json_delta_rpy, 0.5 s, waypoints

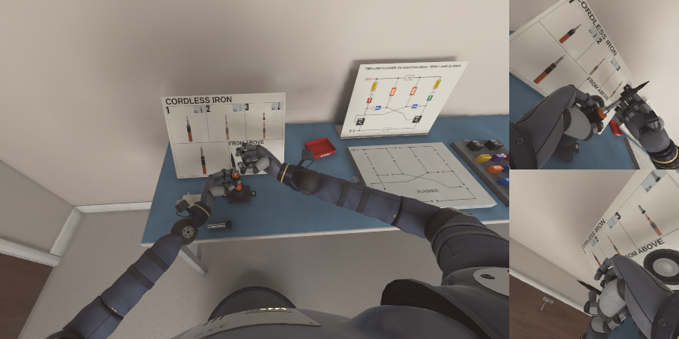R 499 -8 200, -6 100 5, 100 6 0, 13, tips 17 26 106, 18 65 107, 7 43 74, -10 40 66, -21 39 59. L 498 -6 111, 27 -96 0, -96 -27 0, 17, tips 16 -30 124, 22 -62 125, 5 -63 125, -12 -64 122, -27 -59 109. Base. Head -8 53. Camera 125 -13 641, 60 -8 -80, -14 -99 0

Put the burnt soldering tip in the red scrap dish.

{"right": {"position": {"x": -1.7, "y": 16.4, "z": 0.0}, "rotation": {"roll": 0.2, "pitch": 0.0, "yaw": -0.1}, "grip": 0.12, "thumb": {"thumb_x": 0.1, "thumb_y": 0.6, "thumb_z": -0.1}, "index": {"index_x": 0.0, "index_y": 1.8, "index_z": -0.1}, "middle": {"middle_x": 0.0, "middle_y": 0.1, "middle_z": 0.1}, "ring": {"ring_x": -0.1, "ring_y": -0.4, "ring_z": 0.5}, "little": {"little_x": 0.3, "little_y": 0.0, "little_z": 0.0}}, "left": {"position": {"x": -1.8, "y": 3.9, "z": 0.6}, "rotation": {"roll": 0.3, "pitch": -0.1, "yaw": 0.4}, "grip": 0.03, "thumb": {"thumb_x": 2.1, "thumb_y": -30.9, "thumb_z": -12.7}, "index": {"index_x": -1.3, "index_y": 18.0, "index_z": -7.7}, "middle": {"middle_x": -0.6, "middle_y": 10.2, "middle_z": -4.7}, "ring": {"ring_x": -0.4, "ring_y": 3.3, "ring_z": -1.5}, "little": {"little_x": 0.3, "little_y": 0.7, "little_z": -0.4}}, "base": {"forward": 0.0, "left": 0.0, "turn_left": -0.1}, "head": {"pan": 0.1, "tilt": -0.1}}
